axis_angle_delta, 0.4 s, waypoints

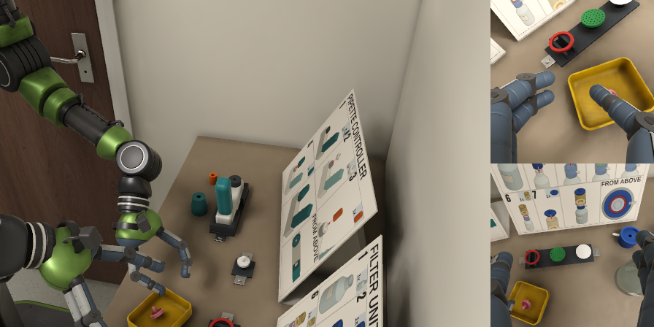R 556 -221 246, 76 0 -65, 0 -100 0, 126, tips 0 -75 146, 12 74 147, -12 74 147. L 525 -35 75, 67 -38 -63, -64 -73 -24, 37, tips 0 27 146, 12 -27 147, -12 -27 147. Base. Camera 809 -611 828, -19 77 -60, 97 25 1

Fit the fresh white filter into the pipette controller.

right position: 0.1 0.0 0.0; rotation: -0.97 -0.01 -0.26 0.1; index: 0.0 0.0 0.0; middle: 0.0 0.0 0.0
left position: 9.1 12.0 -1.5; rotation: 0.00 -0.02 1.00 24.3; gripper: 3.7; thumb: 0.0 0.0 0.0; index: 0.0 0.1 0.1; middle: 0.0 0.0 0.0
base: 0.0 0.0 0.0
